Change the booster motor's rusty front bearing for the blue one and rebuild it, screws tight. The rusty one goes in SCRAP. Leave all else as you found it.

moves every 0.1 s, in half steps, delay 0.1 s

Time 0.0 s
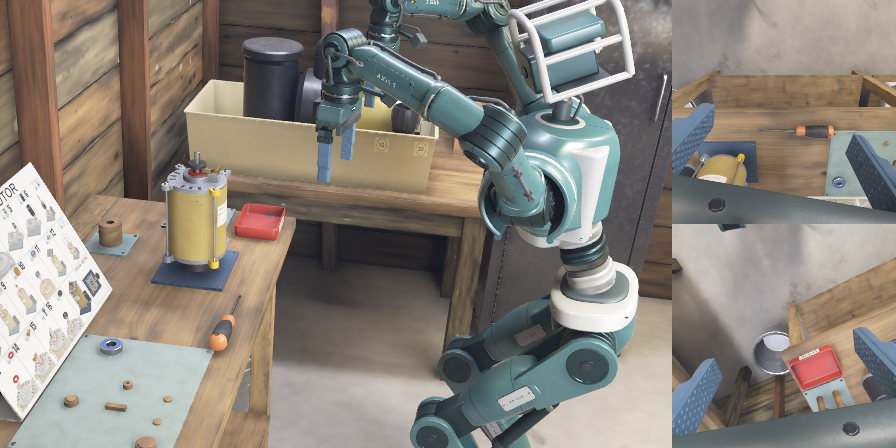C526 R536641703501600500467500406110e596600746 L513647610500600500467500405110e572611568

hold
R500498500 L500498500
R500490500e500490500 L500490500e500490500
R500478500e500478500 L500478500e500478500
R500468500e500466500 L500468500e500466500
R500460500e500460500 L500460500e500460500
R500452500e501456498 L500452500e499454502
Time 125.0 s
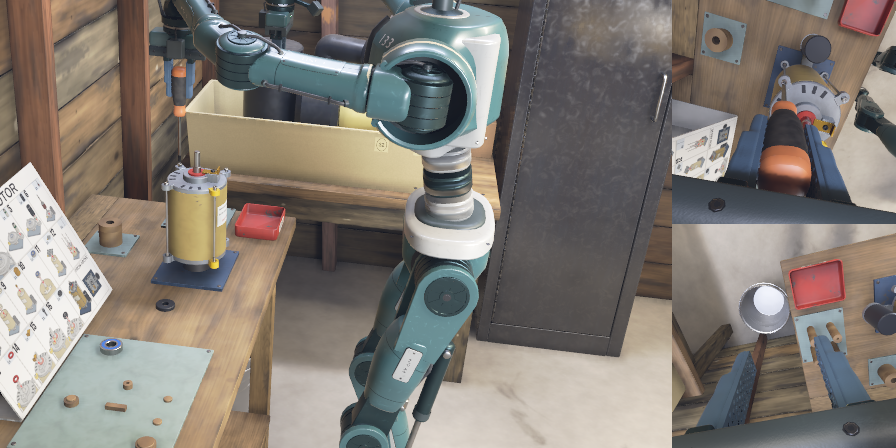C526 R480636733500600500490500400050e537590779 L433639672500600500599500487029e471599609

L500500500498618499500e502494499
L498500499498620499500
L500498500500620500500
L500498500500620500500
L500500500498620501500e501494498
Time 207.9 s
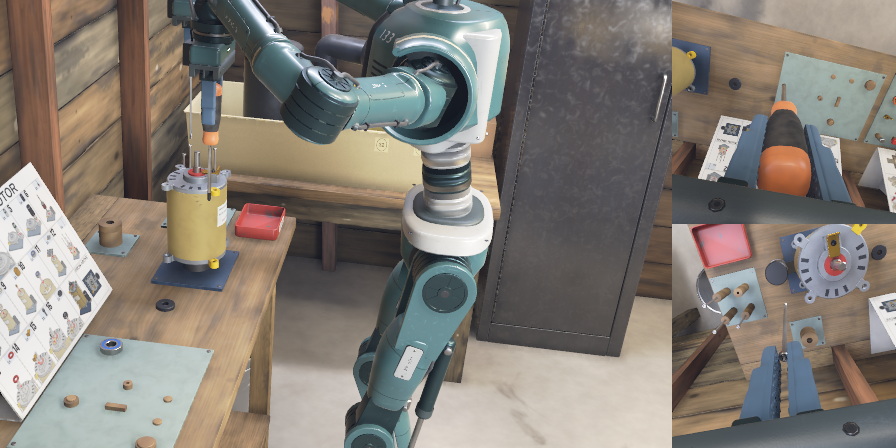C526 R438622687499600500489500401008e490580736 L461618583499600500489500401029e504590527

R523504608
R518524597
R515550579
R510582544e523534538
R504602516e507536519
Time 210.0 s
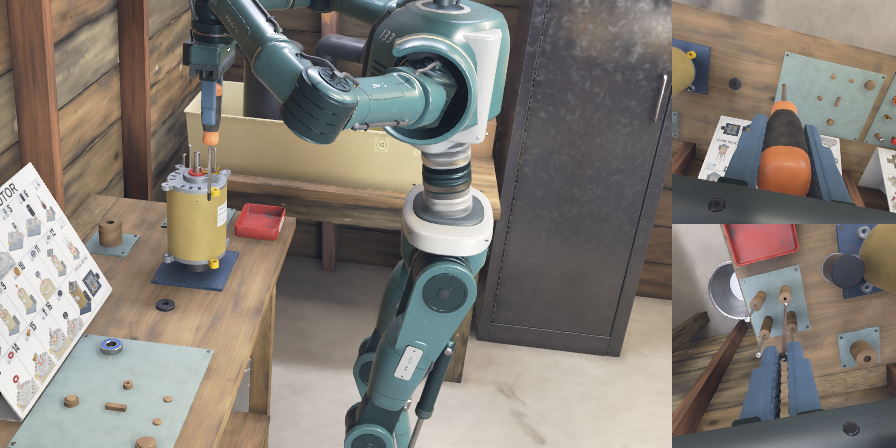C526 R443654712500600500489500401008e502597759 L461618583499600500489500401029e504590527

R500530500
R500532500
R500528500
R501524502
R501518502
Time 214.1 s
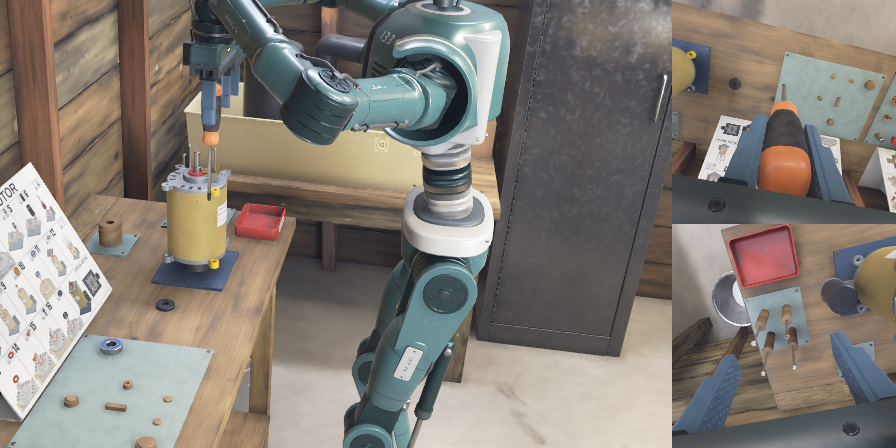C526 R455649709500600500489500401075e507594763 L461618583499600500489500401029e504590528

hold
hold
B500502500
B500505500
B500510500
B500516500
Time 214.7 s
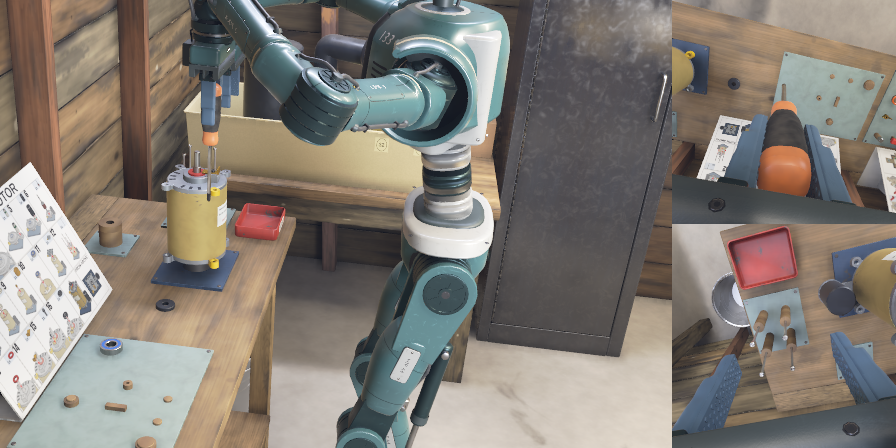C526 R455649708500600500489500401075e507594762 L461618582499600500489500401029e504590527

B500522500
B500526500
B501530500
B501533500
B500536500
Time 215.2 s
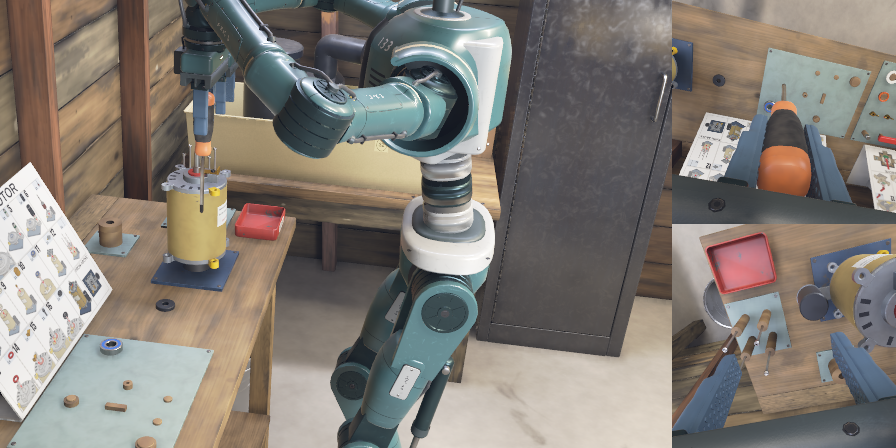C526 R454649695500600500489500401075e505594750 L459618569499600500489500401029e503590515

B500537500
B500537500
B501537500
B501536500
B500534500
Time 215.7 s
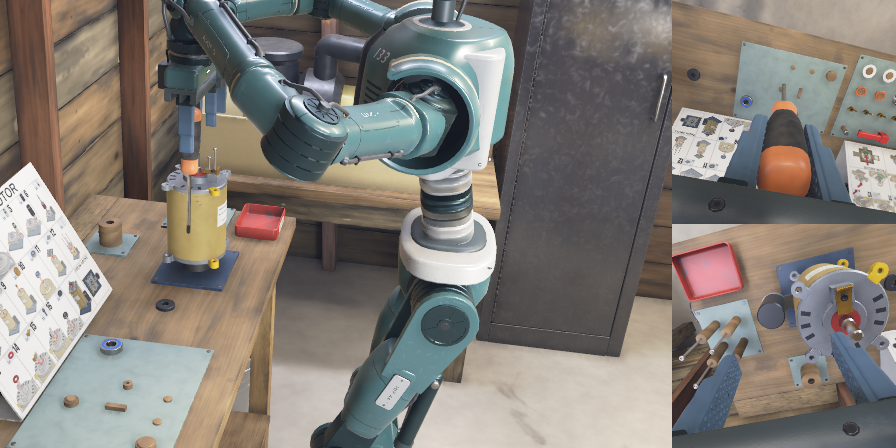C526 R451649675500600500489500401075e503594731 L457618549499600500489500401029e501590496

B500531500
B500527500
B500522500
B500518500
B500513500
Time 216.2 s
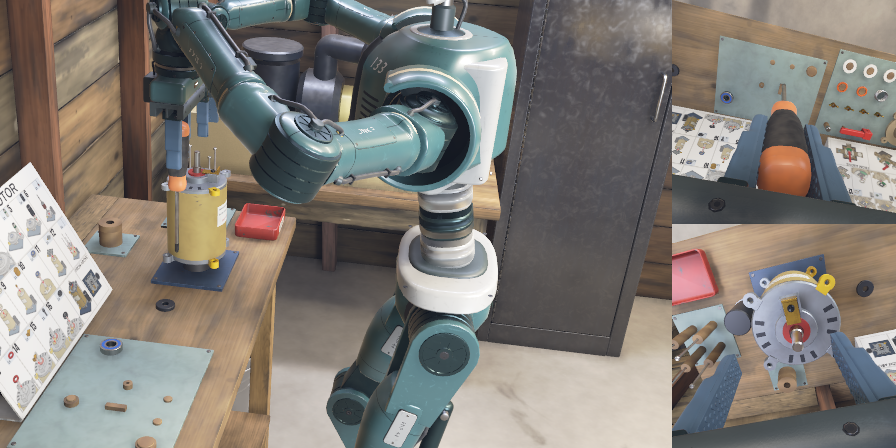C526 R450649661500600500489500401075e501594716 L455618534499600500489500401029e499590480

B500507500
hold
hold
hold
hold
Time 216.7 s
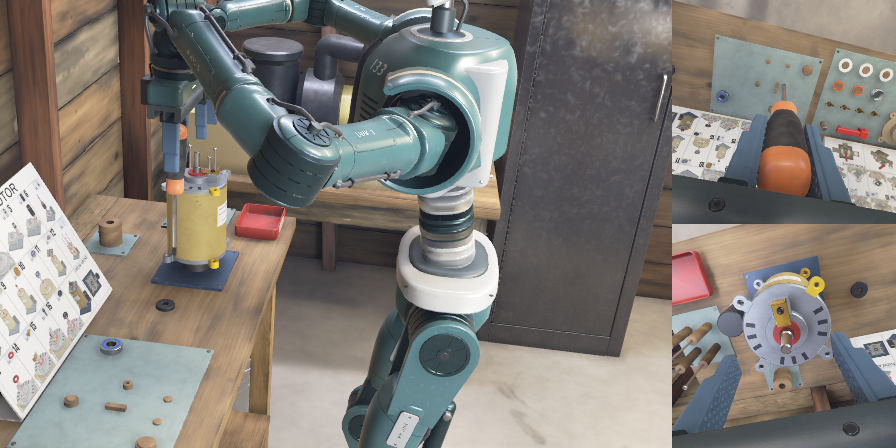C526 R449649658500600500489500401075e501594712 L455618532499600500489500401029e498590477

hold
R498510501
R493524504
R484546504
R478562504
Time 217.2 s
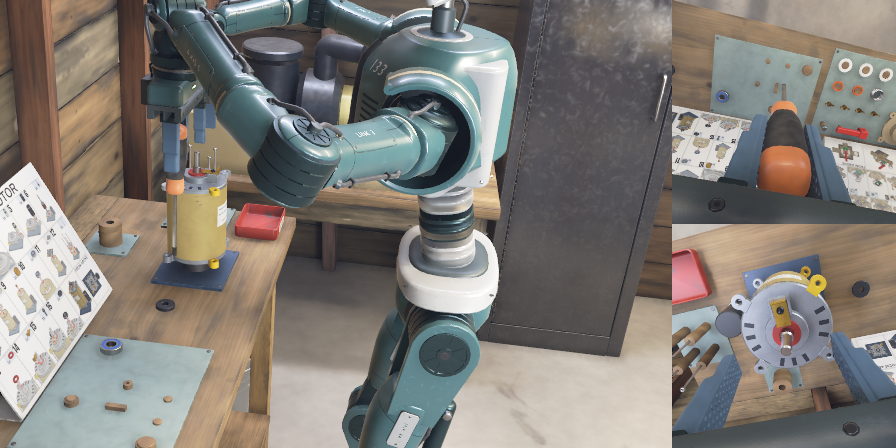C526 R448653659500600500489500401075e500595712 L455618532499600500489500401029e498590477

R480568505
R486564504
R493560502
R498554499
R500542500e497512497
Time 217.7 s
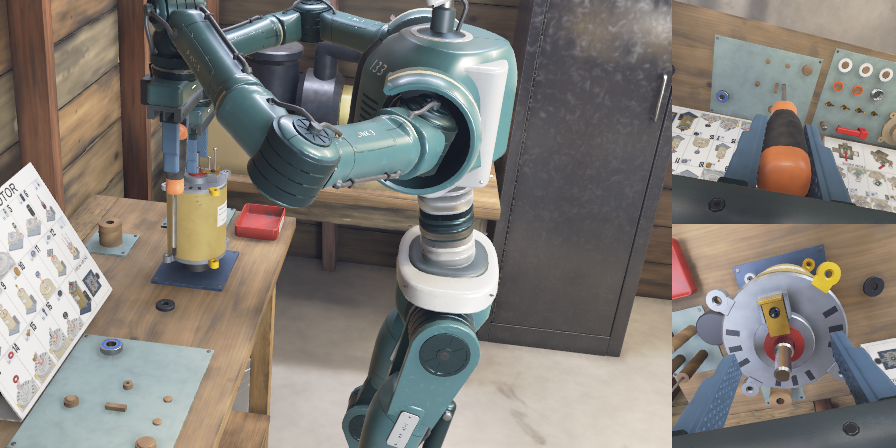C526 R444670659500600500489500401075e498603710 L455618532499600500489500401029e498590477

R500530500
R500514500
hold
hold
R500500500500500500460
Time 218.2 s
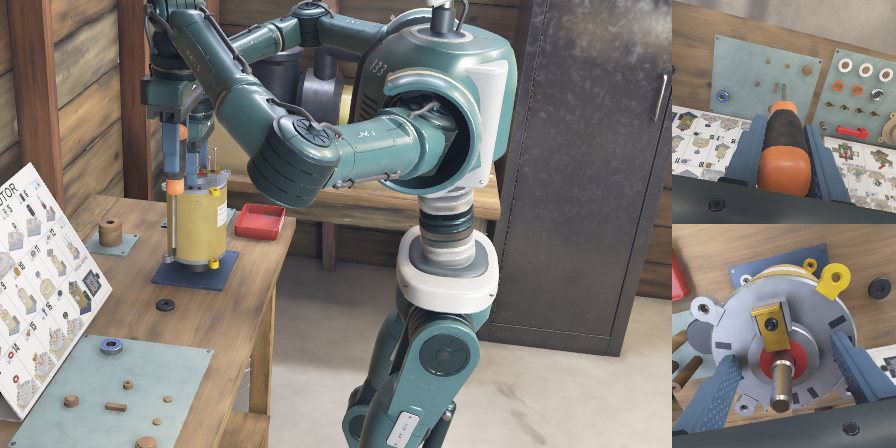C526 R444675659500600500489500401075e497605710 L455618532499600500490500401029e498590477

R500500500500500500460
R500500500500500500460
R500500500500500500460
R500500500500500500490
R500500500500500500490
R500500500500500500490
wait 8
R499490502
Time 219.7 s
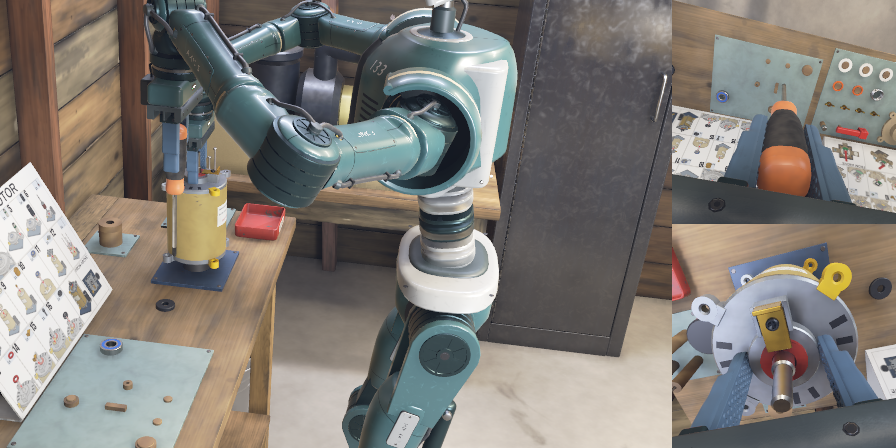C526 R444675659500600500489500401056e497605710 L455618532499600500489500401029e498590477

R499480502
R500466500
R501456498
R500432500
R499412498
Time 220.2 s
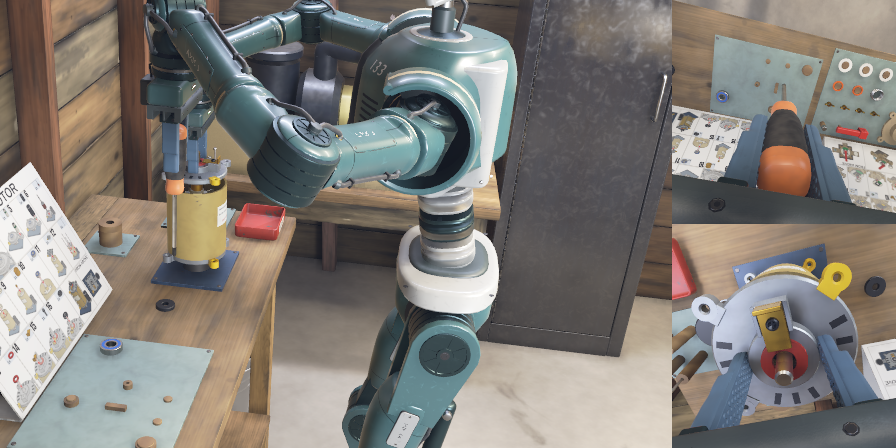C526 R445668660500600500489500401056e498603710 L455618532499600500490500401029e498590477

R503402482e499456496
R509410461e486456482
R516440428e475468470
R523476403e463482456
R527496391e457488446
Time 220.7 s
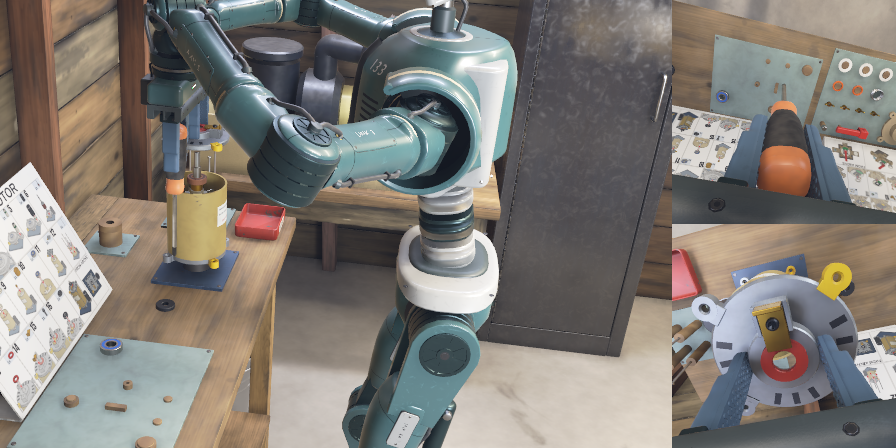C526 R447648649500600501489501401056e496593707 L455618532499600500490500401029e498590477

R525498389
R525498389
R527498389
R527500391499500502500
R525506395e465496419
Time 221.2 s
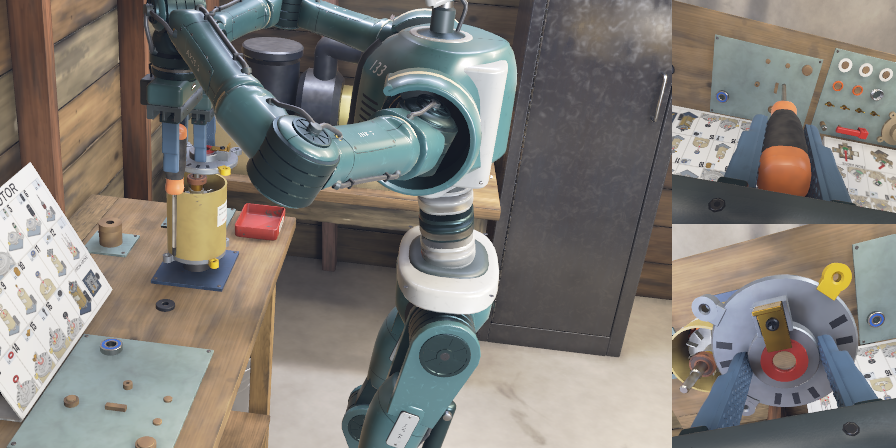C526 R454648620500600501489501401056e484592690 L455618532499600500489500401029e498590477

R520536416e473508434
R514570442
R508598471
R502606492
R499612502
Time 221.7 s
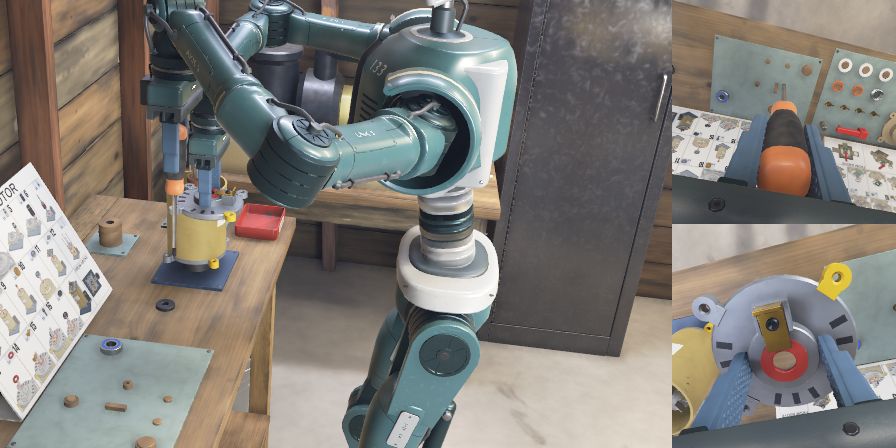C526 R459664603500600501489501401056e477597675 L455618532499600500489500401029e498590477

R501612502e498556491
R501612502e499554487
R499610502e502556486
R499610502e504562480
R499610502e507562481
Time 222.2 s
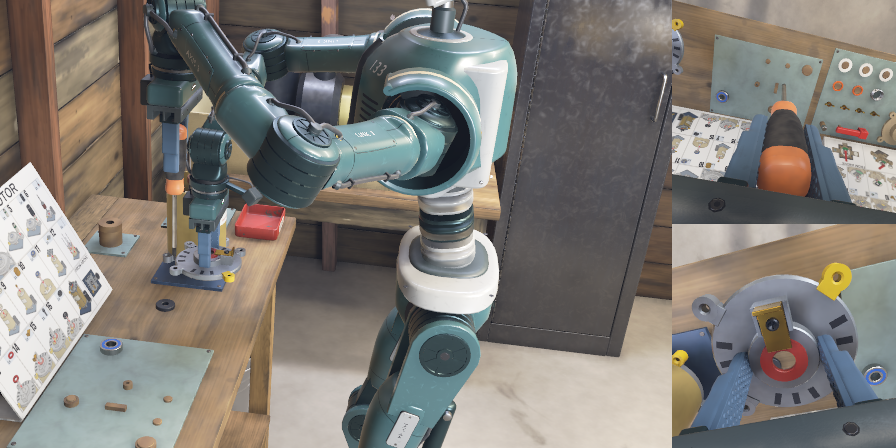C526 R458694603500600501489501401056e477613671 L455618532499600500490500401029e498590477

R502606501e510562480
R502596501e510556478
R500576500500498500500e510548478
R500558500e509534484
R500542500e508524488
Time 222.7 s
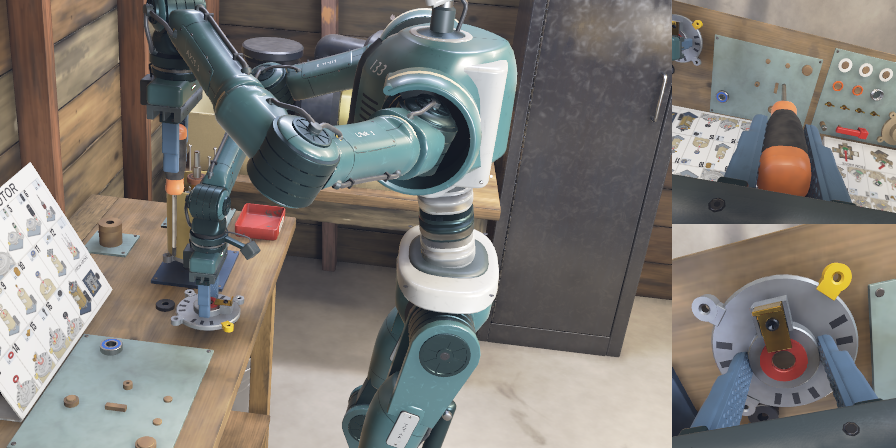C526 R458719603500600501489501401056e480628666 L455618532499600500490500401029e498590477

R500530500e507518491
R500514500e503508497
hold
hold
hold
R502504501500500500519
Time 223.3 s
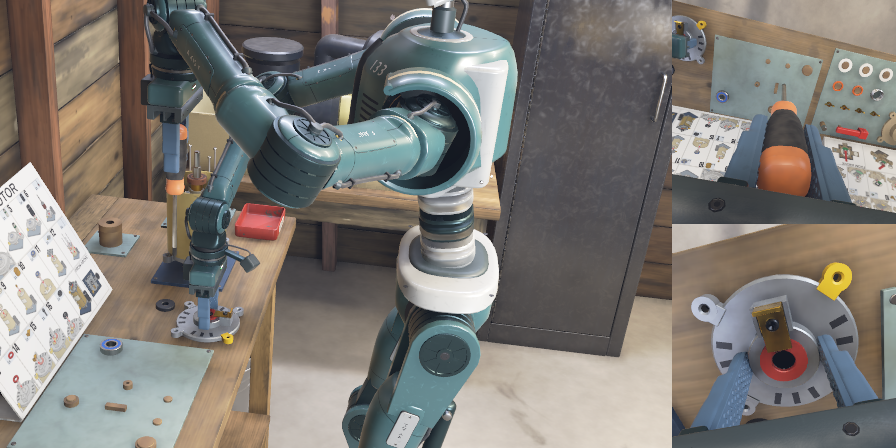C526 R458724603500600501489501401056e481632664 L455618532499600500490500401029e498590477

hold
hold
hold
hold
hold
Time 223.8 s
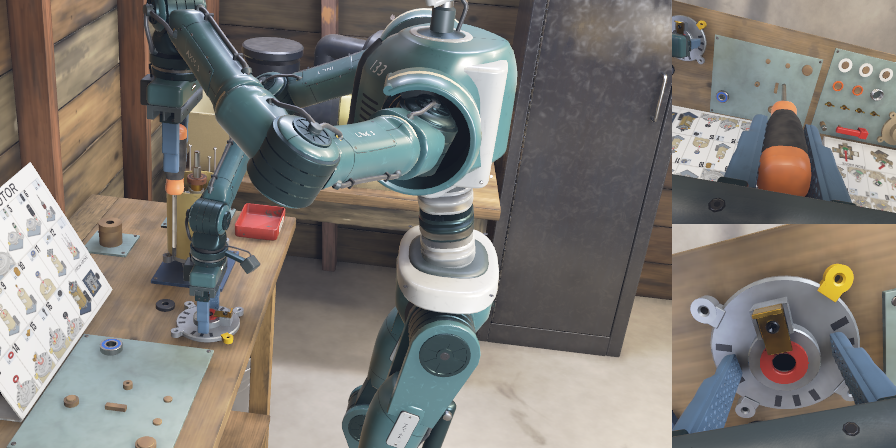C526 R459725603500600501489501401075e481633664 L455618532499600500489500401029e498590477

R500492500
R500480500
R498458499
R499432502
R500410500e487446523
R500396500e487436523
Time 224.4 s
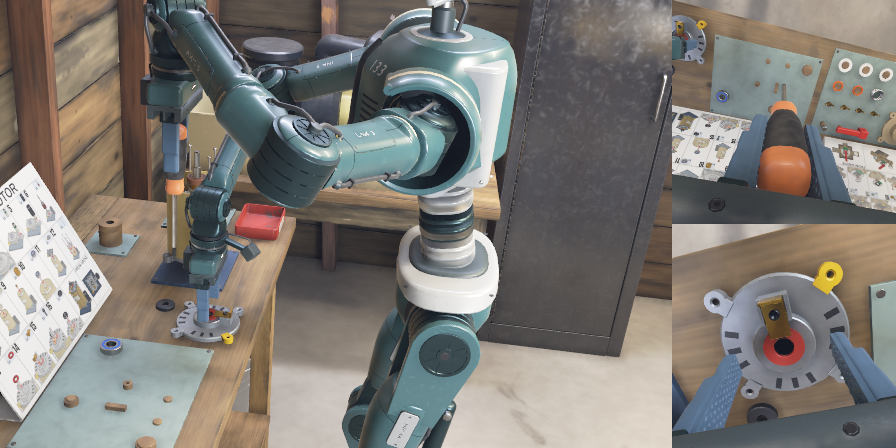C526 R458716603500600501489501401075e480628666 L455618532499600500489500401029e498590477

R500392500e490434522
R500390500e493438523
R500390500e495440517
R500390500e498438516
R500390500
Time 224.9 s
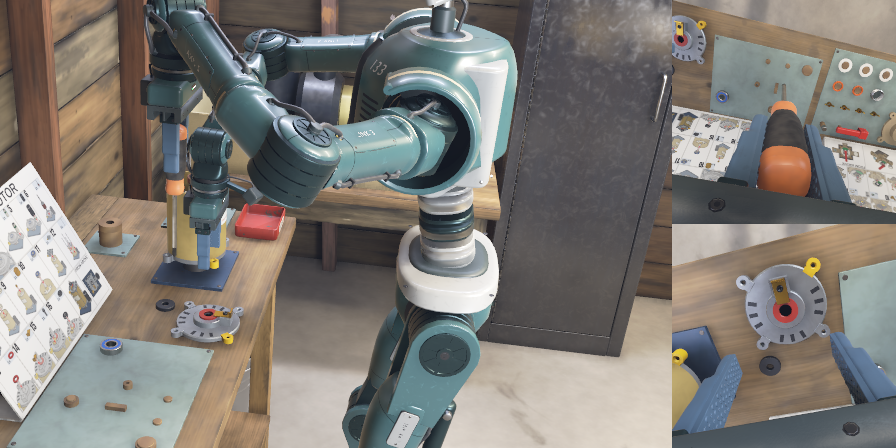C526 R458688603500600500490500401075e477611672 L455618532499600500490500401029e498590477

R501390498
R499392504500502500485
R496396515
R491416541e515456535
R483450574501500498500e524470557
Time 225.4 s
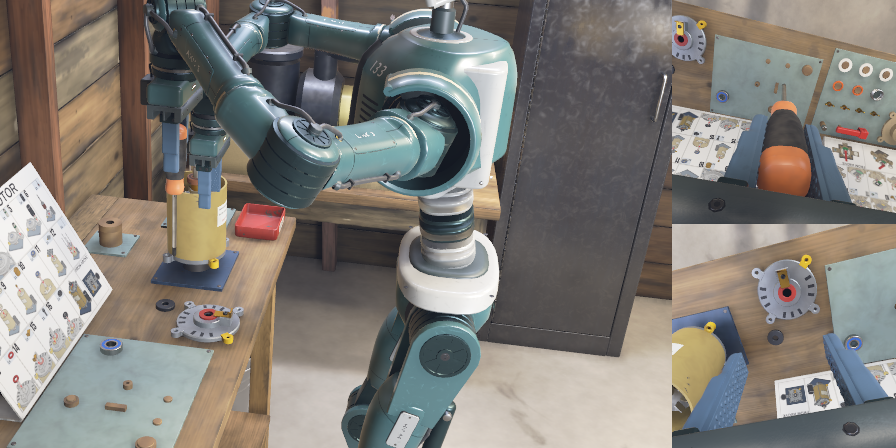C526 R458659605499600500489500401060e478597676 L455618532499600500489500401029e498590477

R476478599e533488576
R473496609e538502579
R476500607e541506576
R476500607e544504571
R473500609500500500500e545504562
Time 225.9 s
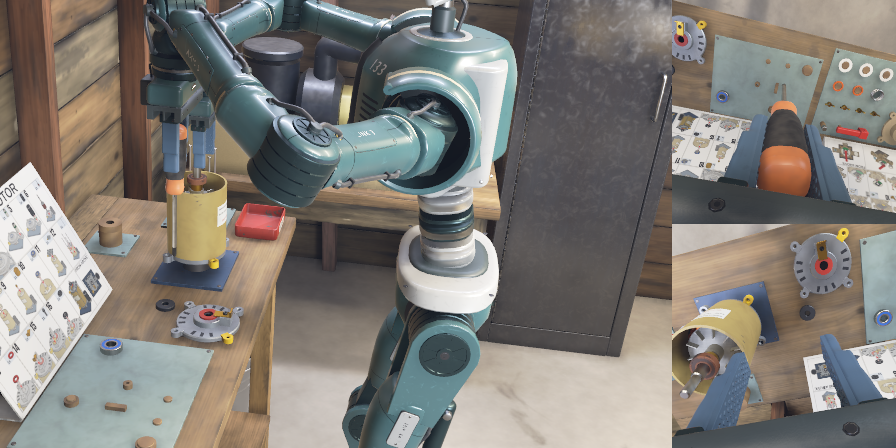C526 R452652629500600500489500401060e486593695 L455618532499600500489500401029e498590477

R473500609
R476514601
R479538590501500498500
R486564565
R493582531
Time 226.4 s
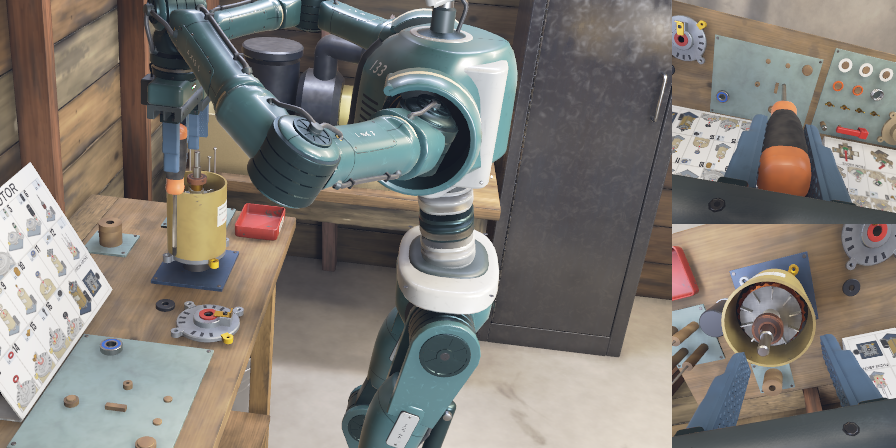C526 R445655656500600500489500401060e497597709 L455618532499600500489500401029e498590477

R500582506e498526499
R501568498e495520496
R500550500
R500538500
R500524500
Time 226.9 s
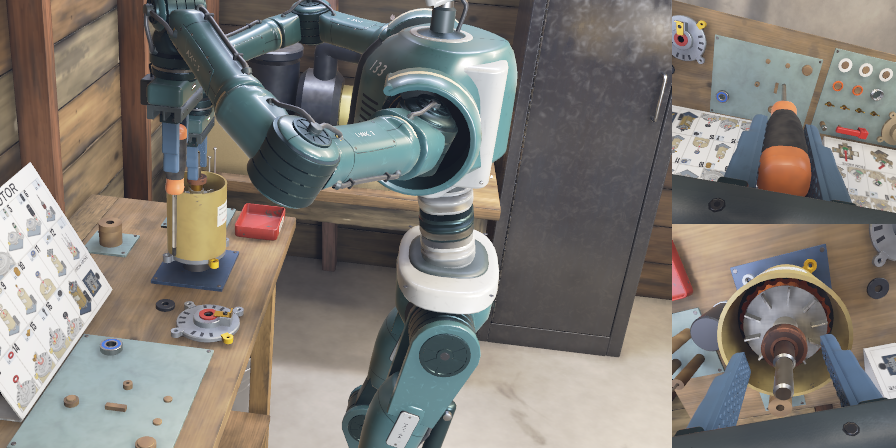C526 R445674660501600500489500401060e497604710 L455618532499600500489500401029e498590477

R501512498
hold
hold
R500498500500500500460
R500498500500500500460
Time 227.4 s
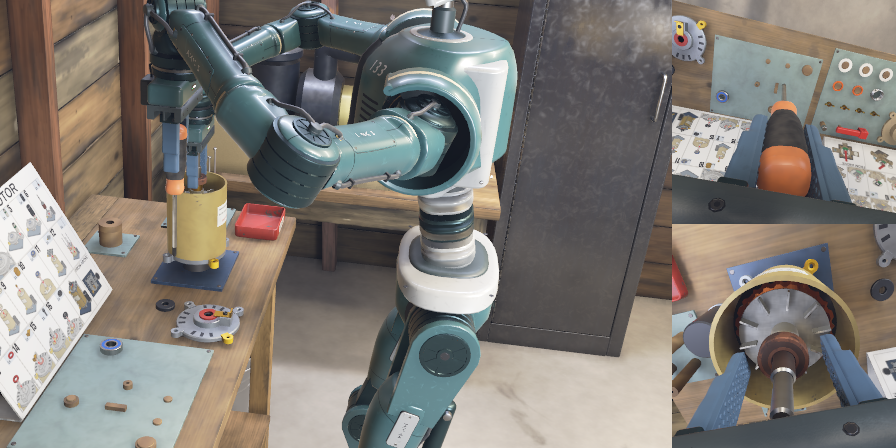C526 R444677659500600500489500401060e497606709 L455618532499600500489500401029e498590477

R500500500500500500460
R500500500500500500460
R500500500500500500460
hold
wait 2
R500486500
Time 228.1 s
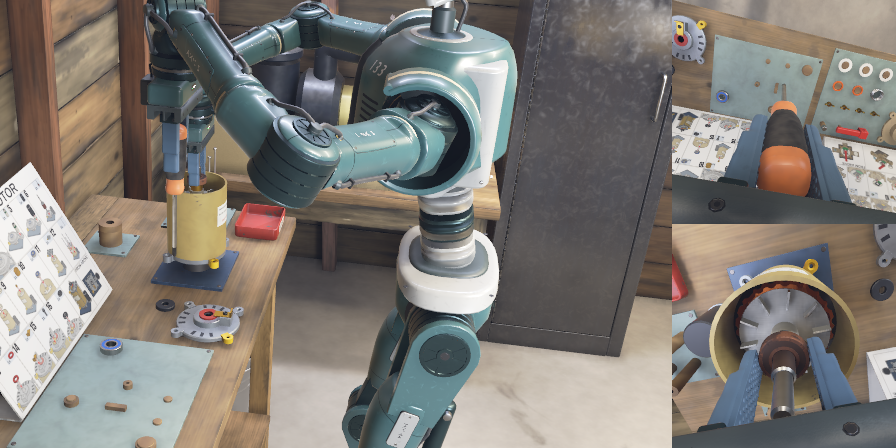C526 R444677659500600500489500401039e497606709 L455618532499600500490500401029e498590477

R500470500
R500440500
R501416502
R504398507
R512398516e519456514
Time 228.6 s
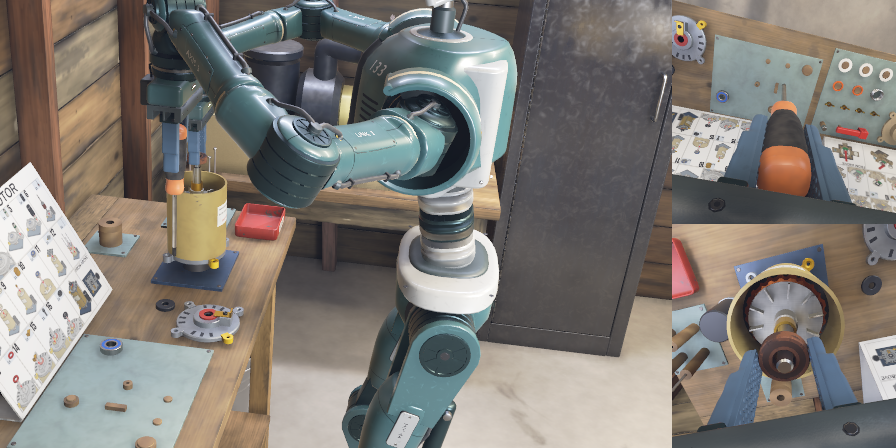C526 R445663660500600500489500401039e498601711 L455618532499600500490500401029e498590477

R532426542e543466533
R553460571e567486550
R565486587e587502560
R568496592
R568500590
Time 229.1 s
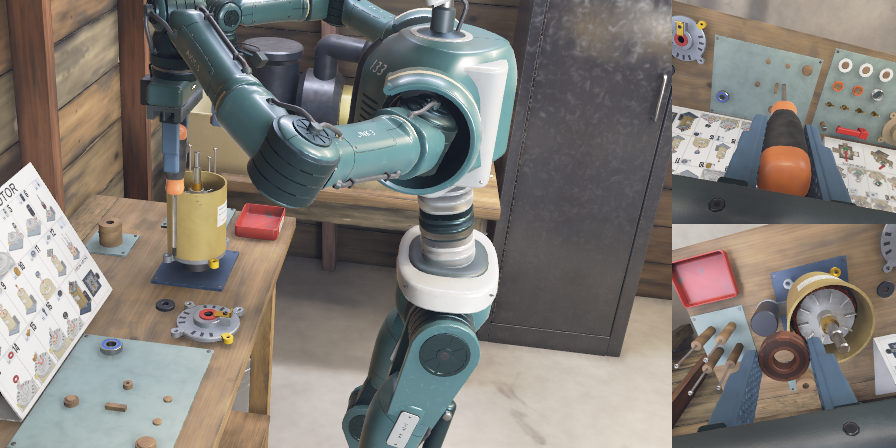C526 R456649675500600500489500401039e512595721 L455618532499600500489500401029e498590477

R568500590
R566500591
R566500591
R568504592499500498500
R565512585
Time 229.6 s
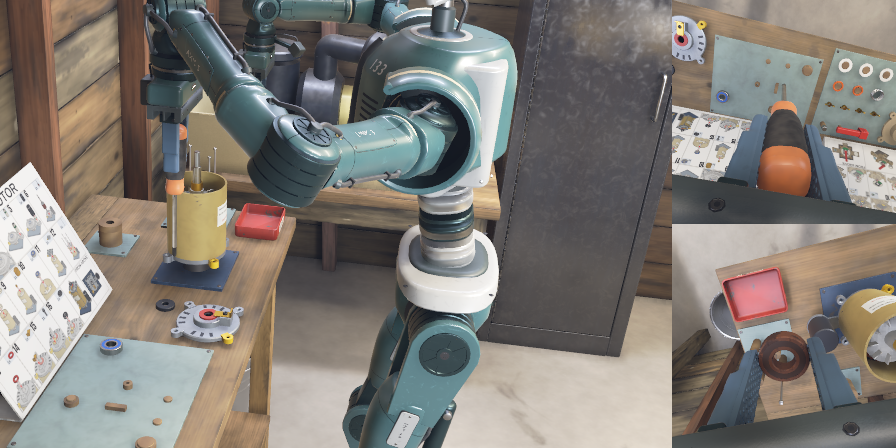C526 R473649700500600500489500401039e538599731 L455618532499600500489500401029e498590477

R552542567
R533576545
R516602523
R504608507
R500606500
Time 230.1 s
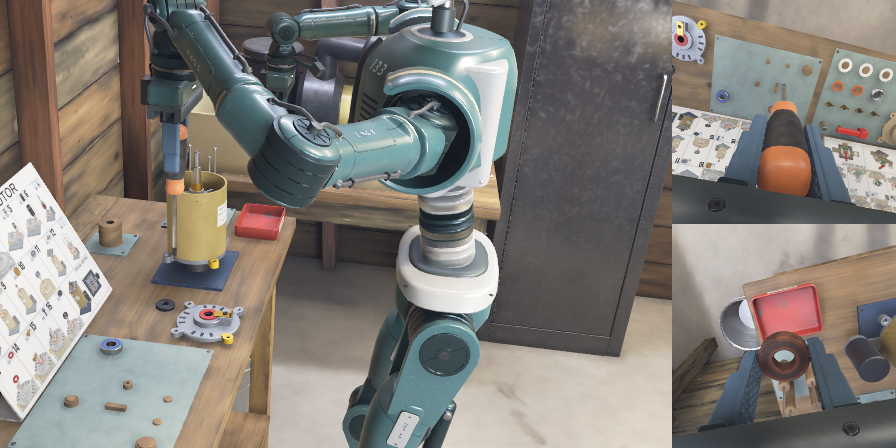C526 R483667713501600500489500401039e554603733 L455618532499600500490500401029e498590477

R501594498
R500568500
R500542500
R500518500
hold
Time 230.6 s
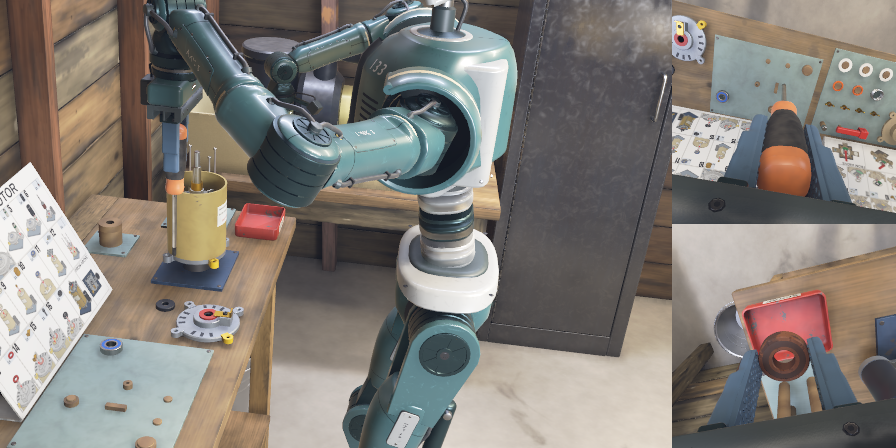C526 R483686713501600500489500401039e550606732 L455618532499600500489500401029e498590477

R502500501
hold
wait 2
R496510501
R491526502
R485550502e467504499
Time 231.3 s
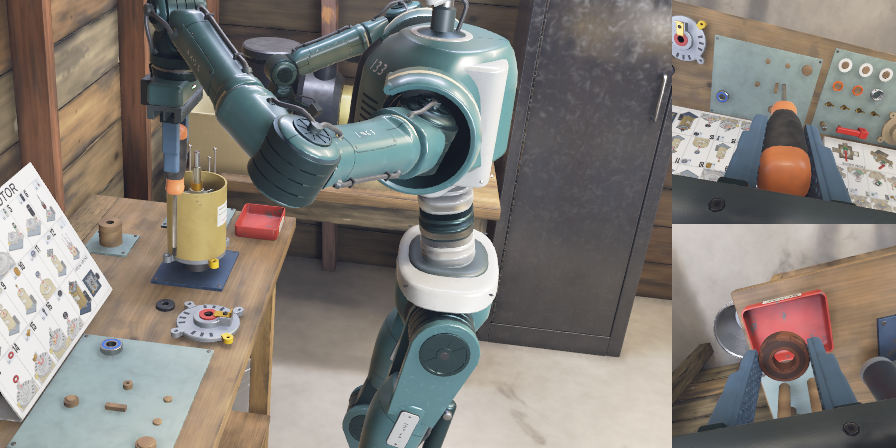C526 R482687713500600500489500401039e550606732 L455618532499600500489500401029e498590477

R478572504e451508497
R473588507501500502500e438514493
R471596506e437524488
R478596504
R487594503
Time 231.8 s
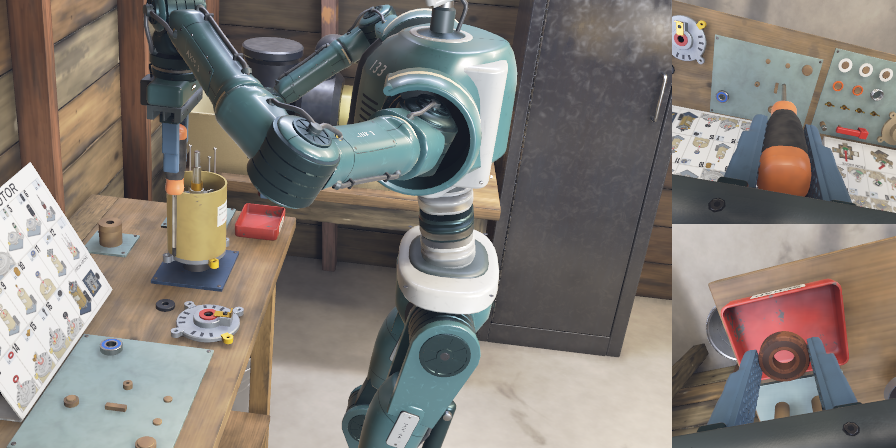C526 R476709714500600500489500401039e536609731 L455618532499600500490500401029e498590477

R493576502
R498558499
R501542498
R500530500
R500516500
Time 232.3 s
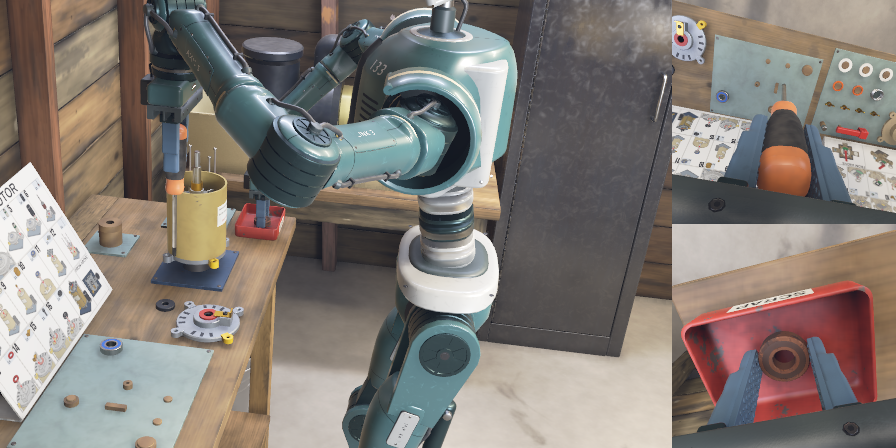C526 R475726714500600500489500401039e526617727 L455618532499600500489500401029e498590477

R500506500500500500517
hold
hold
hold
hold
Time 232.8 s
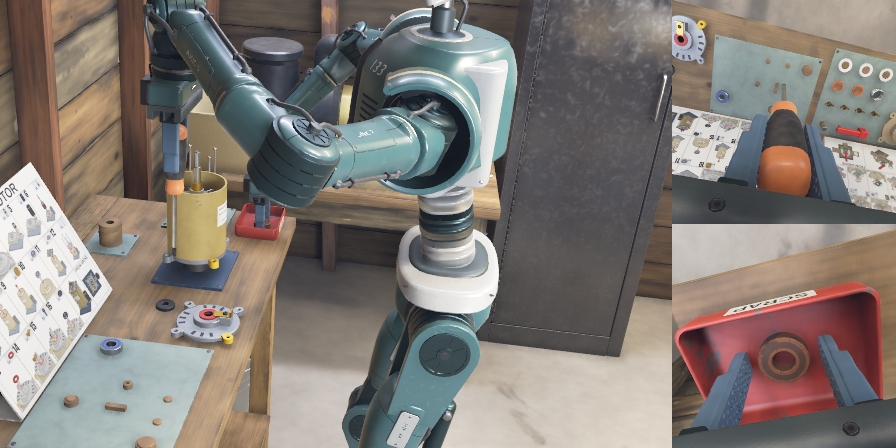C526 R475727714500600500489500401056e526619726 L455618532499600500490500401029e498590477

hold
R498486499
R498468499
R500438500
R502416501e539462517
R500398500e545458517
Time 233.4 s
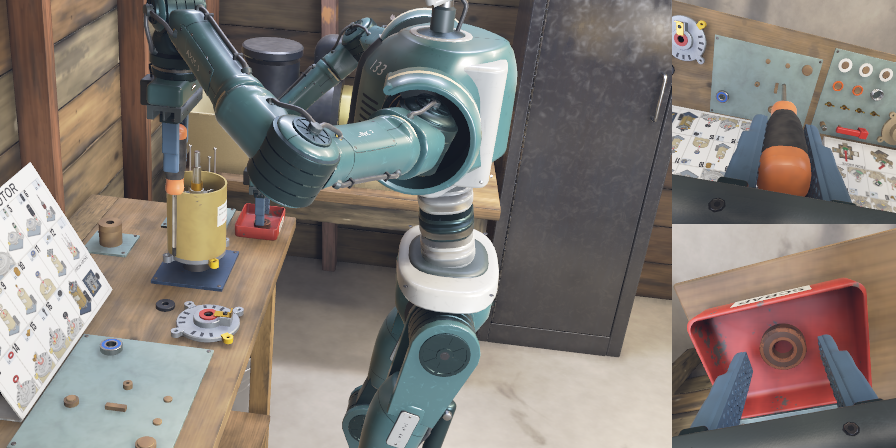C526 R475720714500600500489500401056e529615728 L455618532499600500490500401029e498590477

R499392498e546462515
R496390491e538470511
R491390481499500498503e529472508
R485394467
R477402450
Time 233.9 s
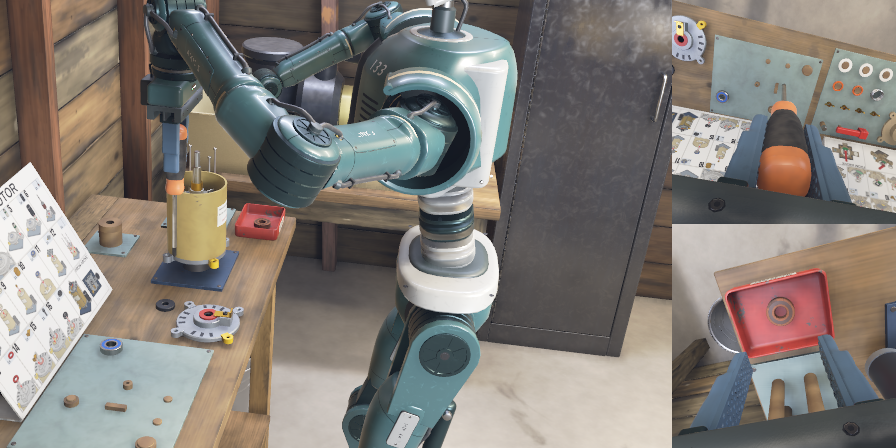C526 R474692712499600500489500401059e539606731 L455618532499600500490500401029e498590477

R470414436
R465422426500500500500
R464428421
R463430419
R463430419e434472477
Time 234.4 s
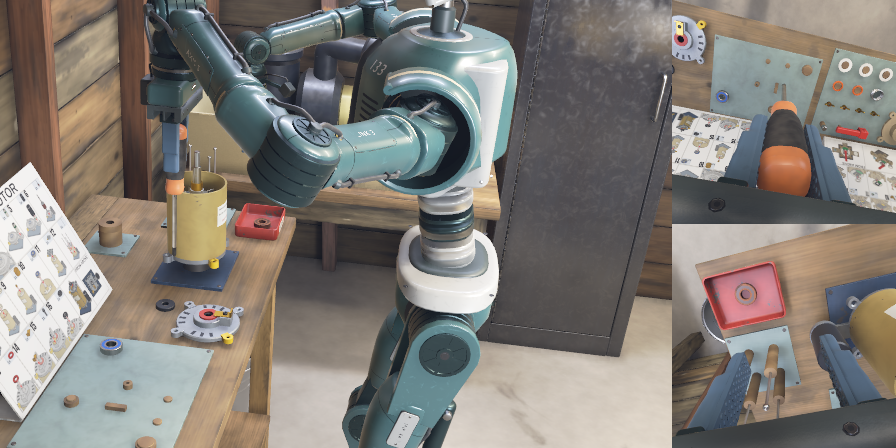C526 R467669695500600500489500401059e532602730 L455618532499600500490500401029e498590477

R463430419500500500500e433468473
R465434424e436466469
R470442431e442472469
R477458450
R486474469
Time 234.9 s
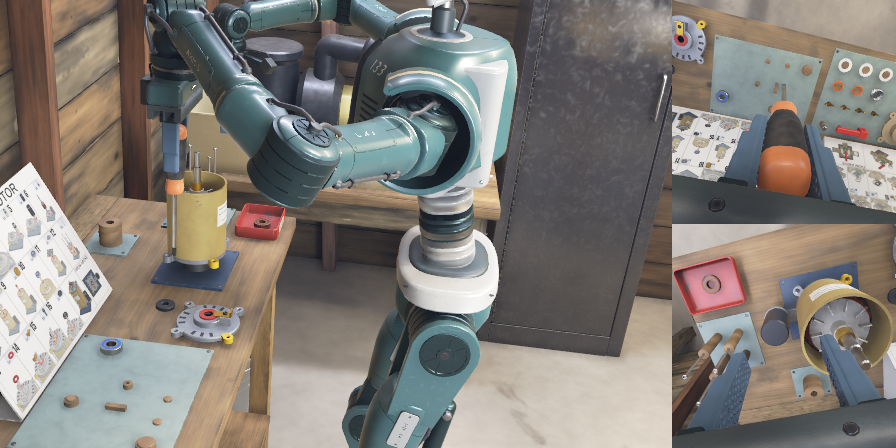C526 R458652675500600500489500401059e515594723 L455618532499600500489500401029e498590477

R494488486
R497496495
hold
hold
hold
B500503500
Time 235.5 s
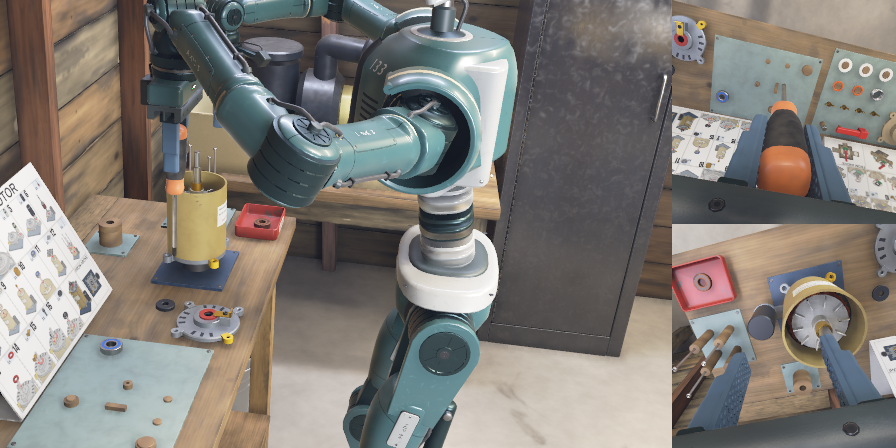C526 R456648671500600500489500401059e512593720 L455618532499600500489500401029e498590477

B500509500
B500516500
B500522500
B500526500
B500531499
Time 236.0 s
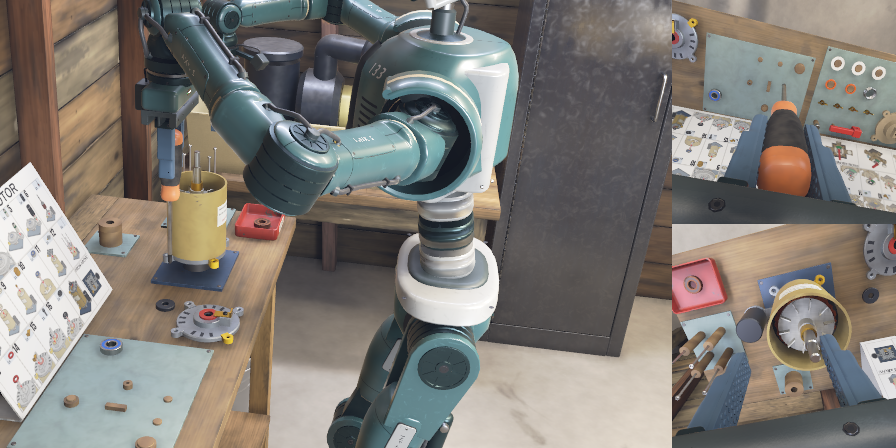C526 R455648664500600500489500401059e511593714 L454618525499600500489500401029e498590471

B500534499
B499535500
B499535500
B500535500
B500533500
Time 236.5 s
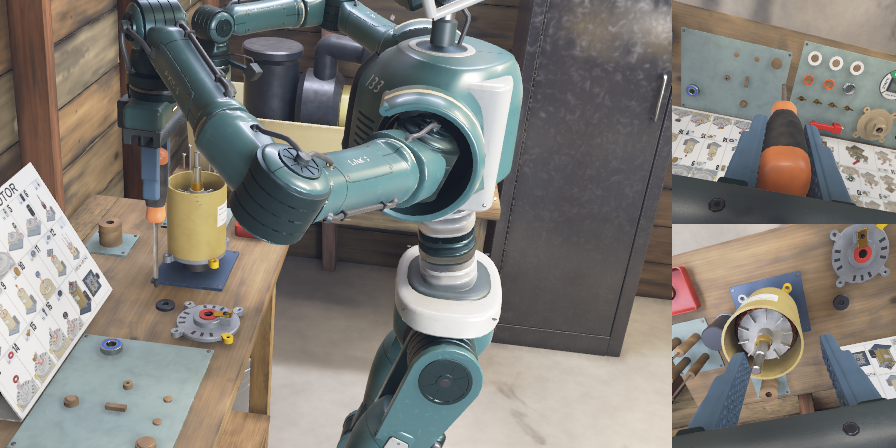C526 R454648646500600500489500401059e510593697 L453618507499600500489500401029e496590454

B500529500
B500524499
B500519499
B500514500
hold
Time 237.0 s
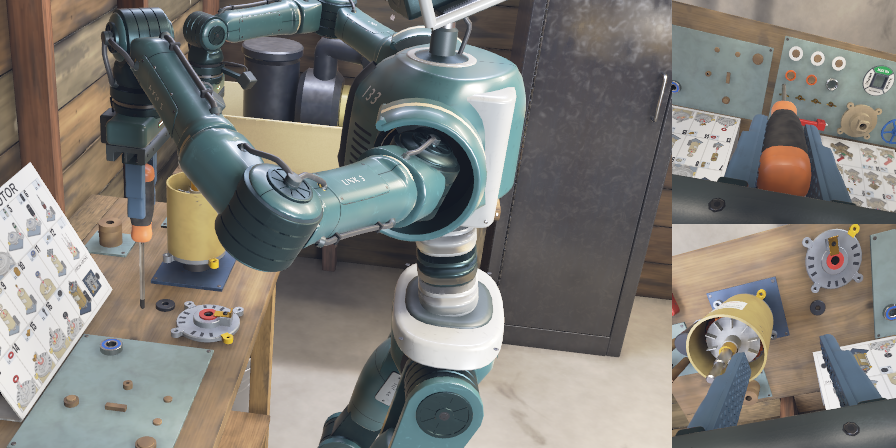C526 R452648632500600500489500401059e508593683 L451618494499600500489500401029e494590439

hold
hold
hold
hold
hold
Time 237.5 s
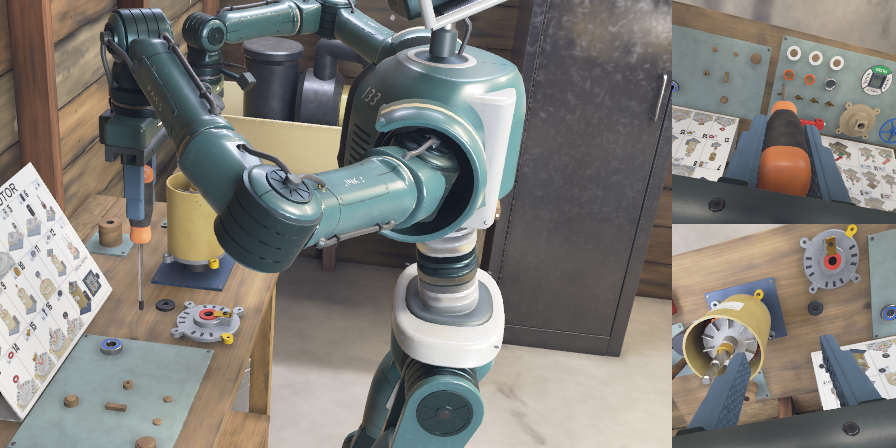C526 R452648632500600500489500401059e508593681 L451618493499600500489500401029e494590438

R500504500 L500504500
R499516502e500516500 L499514502e500516500
R500532500e500532500 L500530500e500532500
R500544500e500544500 L500544500e500544500
R500552500e500548500 L500552500e501548498
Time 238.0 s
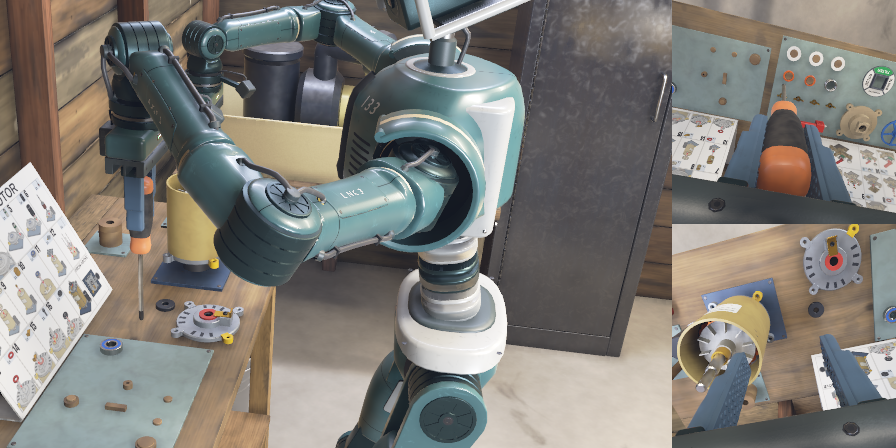C526 R452653632500600500489500401059e508596681 L451623493499600500489500401029e494593438

R500552500e500548500 L500552500e501546498
R500546500e500542500 L500546500e501542498
R500538500e500536500 L500538500e500538500
R500536500e500538500 L500536500e500538500
R500536500e500538500 L500536500e500538500
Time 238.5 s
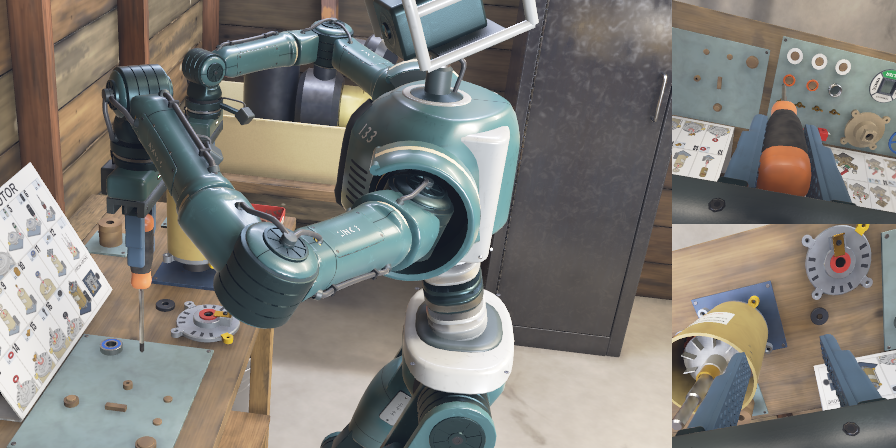C526 R452665632500600500489500401059e508608681 L451635493499600500489500401029e494605437

R500536500e500538500 L500536500e500536500
R500536500e500536500 L500536500e500536500
R500536500e500536500 L500534500e500536500
R500534500e500534500 L500532500e500536500
R500524500e500532500 L500524500e499532502
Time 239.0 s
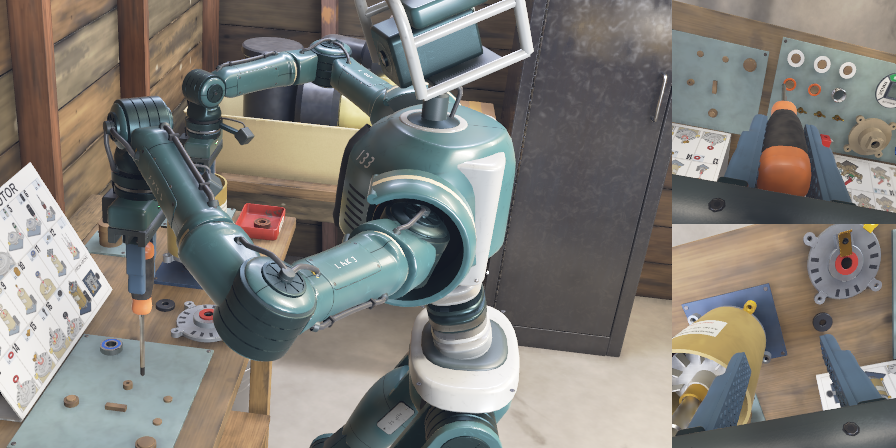C526 R452675632500600500489500401059e508617681 L451645493499600500489500401029e494615437

Le499518502
hold
hold
hold
hold
R494508490
